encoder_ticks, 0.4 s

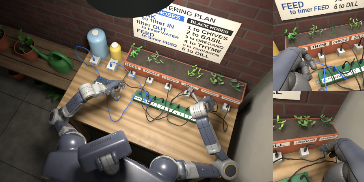R joints 66 82 -61 108 58 -100 82, 495 -330 1105, 18 23 -96, 67 -74 -5, 96, tips 15 -12 123, 21 106 124, 4 106 125, -12 106 122, -27 101 104. L joints 48 60 -50 119 67 -88 55, 450 95 1105, -4 -55 -83, -99 11 -2, 26, tips 16 -18 107, 17 -75 107, 6 -43 75, -10 -40 66, -22 -39 60. Torso joints 587. Base. Camera -81 -150 2372, 40 12 -91, 26 -97 -2
2803,2987,1350,3282,2703,907,2984,96,15,-12,123,21,106,124,4,106,125,-12,106,122,-27,101,104,2590,2731,1479,3397,2805,1047,2669,26,16,-18,107,17,-75,107,6,-43,75,-10,-40,66,-22,-39,60,587,0,0,2048

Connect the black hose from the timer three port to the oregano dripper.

2901,2927,1410,3381,2811,964,2811,96,15,-12,123,21,106,124,4,106,126,-12,107,122,-28,104,102,2737,2746,1531,3444,2855,945,2645,26,16,-18,106,16,-75,107,6,-43,75,-10,-40,66,-21,-39,60,586,0,0,2048
